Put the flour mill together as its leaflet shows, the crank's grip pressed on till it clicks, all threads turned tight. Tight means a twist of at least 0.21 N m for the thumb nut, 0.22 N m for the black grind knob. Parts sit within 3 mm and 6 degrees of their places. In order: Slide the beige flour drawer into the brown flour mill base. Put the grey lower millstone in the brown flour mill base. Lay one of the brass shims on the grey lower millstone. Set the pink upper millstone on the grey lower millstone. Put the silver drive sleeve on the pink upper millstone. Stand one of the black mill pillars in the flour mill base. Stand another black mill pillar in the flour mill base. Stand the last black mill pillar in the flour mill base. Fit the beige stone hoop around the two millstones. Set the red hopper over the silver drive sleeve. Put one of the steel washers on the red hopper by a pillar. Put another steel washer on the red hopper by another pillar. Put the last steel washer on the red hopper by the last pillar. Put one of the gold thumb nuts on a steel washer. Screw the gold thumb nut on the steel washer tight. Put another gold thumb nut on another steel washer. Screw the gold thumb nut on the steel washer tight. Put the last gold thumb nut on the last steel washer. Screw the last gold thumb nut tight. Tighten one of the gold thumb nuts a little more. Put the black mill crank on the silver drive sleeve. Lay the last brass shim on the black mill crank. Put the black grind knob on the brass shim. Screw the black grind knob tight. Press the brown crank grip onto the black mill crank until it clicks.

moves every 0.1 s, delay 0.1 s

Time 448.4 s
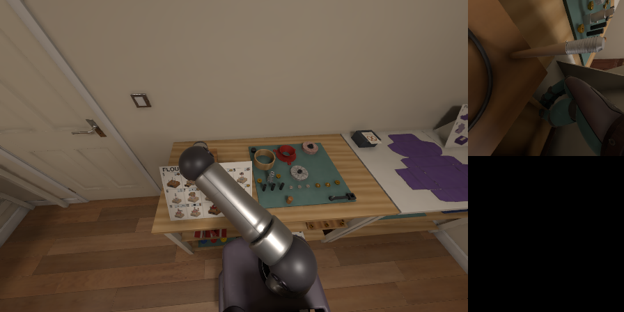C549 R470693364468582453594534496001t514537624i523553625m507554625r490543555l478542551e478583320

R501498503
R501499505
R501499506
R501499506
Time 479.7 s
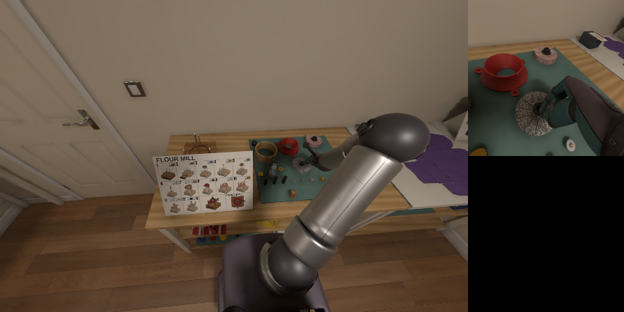C549 R601674386474593527573500568000t516542621i517553622m506544566r490540559l479540553e579553306

Rt499496503i499505503m500500509r500500508l500499507
Ri499504503
Rt499498502i499502502
Rt500502501i500498501
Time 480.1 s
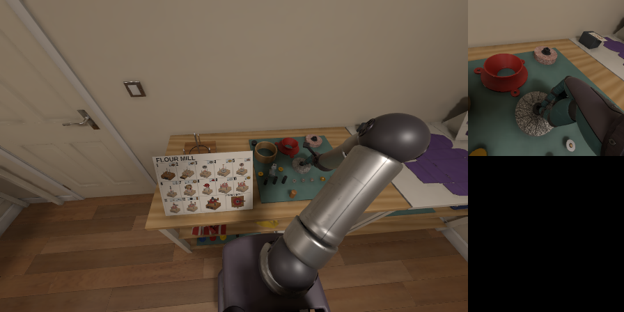C549 R602674386474593527573500568000t515539624i516556625m506543573r491540565l479539559e579553306

Rt500502501
Rt500484501i499514500
Rt500480500i499518499
hold
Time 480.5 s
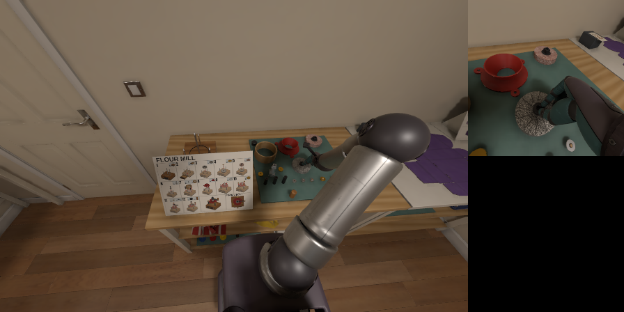C549 R602674386474593527573500568004t515533625i516561626m506544575r490540566l478539560e579553306

hold
hold
hold
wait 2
R498501501
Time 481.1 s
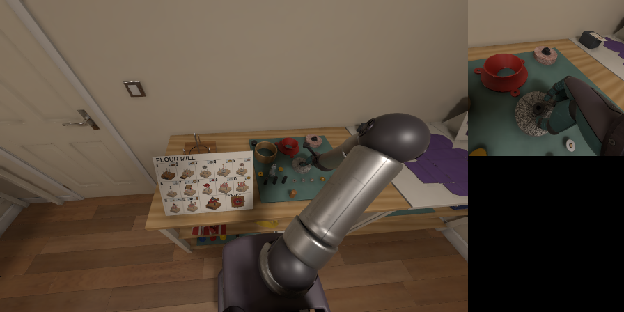C549 R602674386474593527573500568023t515520624i515573625m506544575r490540566l479539560e579553306

R495503504
R494506505
R495509504500501500500
R497508501
